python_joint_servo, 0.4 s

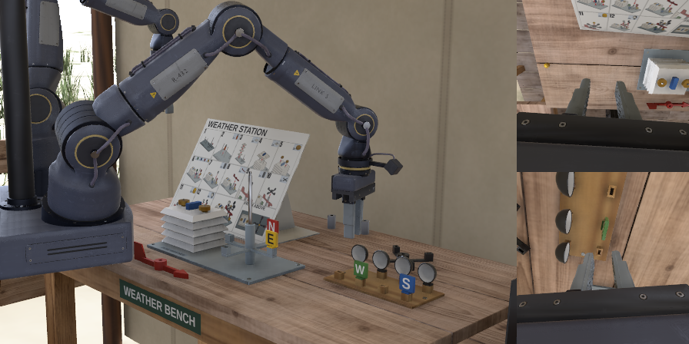R joints 5 49 -16 73 -8 54 48, 564 -344 119, 0 1 -100, -85 -52 0, 24. L joints -22 9 -29 101 -17 69 12, 402 299 315, 0 0 -100, 21 -98 0, 34. Torso joints 576. Base. Camera -310 -1598 533, 45 87 -19, 89 -46 0
right.servo_j([0.091, 0.858, -0.283, 1.271, -0.144, 0.946, 0.833])
right.gripper.move(0.024)
left.servo_j([-0.391, 0.150, -0.502, 1.770, -0.295, 1.213, 0.206])
left.gripper.move(0.034)
torso.move(0.576)
base.move(0.000, 0.000, 0.000)

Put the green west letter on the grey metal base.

right.servo_j([0.112, 0.915, -0.341, 1.205, -0.075, 0.943, 1.035])
